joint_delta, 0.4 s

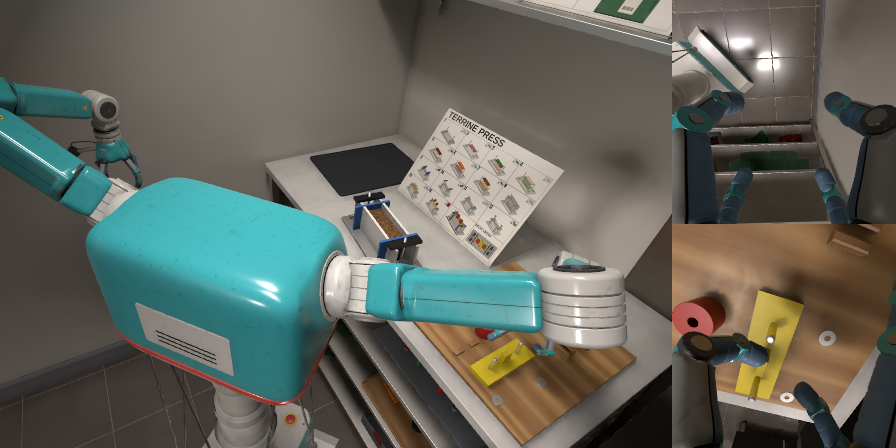R joints 47 127 -77 110 -66 58 -34, 239 -617 101, 1 1 -100, -91 -41 -1, 34, tips 0 -26 111, 96 0 108, 0 21 111, -96 0 108. L joints 40 135 -50 127 -59 68 103, 250 504 189, 0 0 -100, -7 100 0, 89, tips 0 51 123, 51 0 123, 0 -51 123, -51 0 123. Torso joints 437. Base. Camera -441 -366 831, 74 25 -62, 36 -93 6

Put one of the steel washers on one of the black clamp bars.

R468465396418535402336494t500505500i500500500m500499500r500500500 L500500499500500500499501t500500500i501500500m500500500r500500500 B500500500
